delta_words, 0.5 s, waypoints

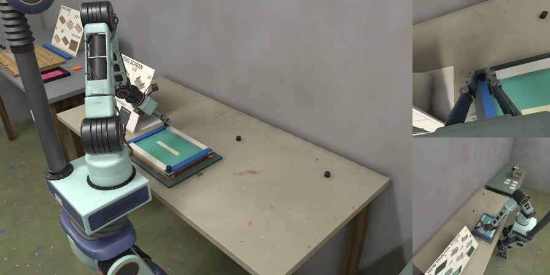R -210 805 1477, 48 76 43, 67 0 -74, 19. Base. Camera 879, -2 52 85, 100 4 0

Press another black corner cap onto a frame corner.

R left 1 down 10 tipaway 0 close 19 B500500500
